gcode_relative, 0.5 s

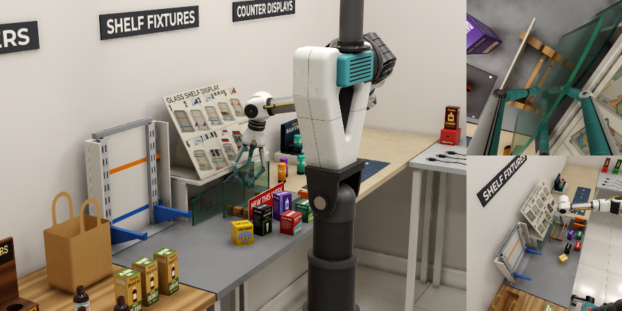R 619 -508 94, 20 2 -98, 98 5 20, 21, tips 0 -17 200, 15 8 200, -14 8 199. Base. Camera -739 1393 837, 57 -77 -27, -80 -59 -1

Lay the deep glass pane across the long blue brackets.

G91 G1 X-1.4 Y0.3 Z-6.7 A0.0 B0.0 C0.0 S6.4
M100 (thumb) 0.0 3.4 0.0
M100 (index) -8.8 -4.8 -0.1
M100 (middle) 7.0 -3.6 0.7
